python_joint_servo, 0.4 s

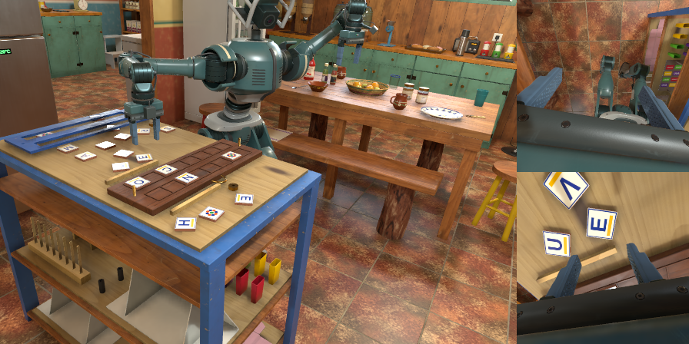R joints 87 119 -81 103 -87 96 -18, 200 -611 97, 1 0 -100, -4 100 0, 66. L joints 153 49 -119 107 -47 100 -128, 349 228 311, 0 0 -100, 0 -100 0, 110. Torso joints 336. Base. Camera 1274 -1145 557, -64 63 -43, 67 74 7
right.servo_j([1.526, 2.077, -1.410, 1.794, -1.519, 1.677, -0.321])
right.gripper.move(0.066)
left.servo_j([2.674, 0.848, -2.073, 1.870, -0.817, 1.750, -2.234])
left.gripper.move(0.110)
torso.move(0.336)
base.move(0.000, 0.000, 0.000)

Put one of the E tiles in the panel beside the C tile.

right.servo_j([1.521, 2.164, -1.511, 1.846, -1.532, 1.575, -0.014])
left.servo_j([2.672, 0.851, -2.075, 1.876, -0.820, 1.746, -2.232])
torso.move(0.338)
